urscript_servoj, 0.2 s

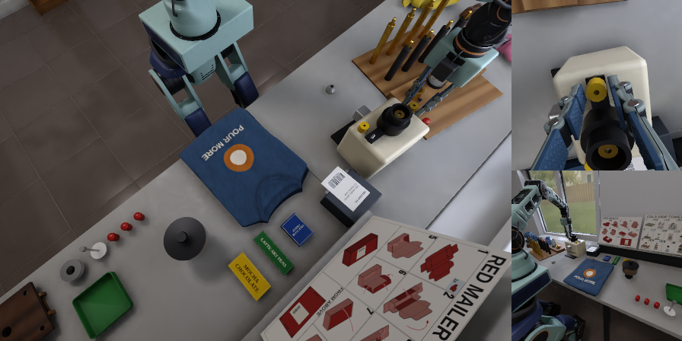R joints -22 55 3 55 -3 70 119, 631 259 197, 0 0 -100, 100 -7 0, 32. Torso joints 355. Base. Camera 651 -308 759, -29 22 -93, 68 73 -4
servoj([-0.3856, 0.9618, 0.0485, 0.9675, -0.0454, 1.2160, 2.0708])
rq_move(195)
set_torso([0.355])
set_base([0.000, 0.000, 0.0000])

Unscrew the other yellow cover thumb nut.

servoj([-0.3853, 0.9627, 0.0496, 0.9665, -0.0470, 1.2164, 2.0679])
set_base([0.000, 0.000, 0.0004])
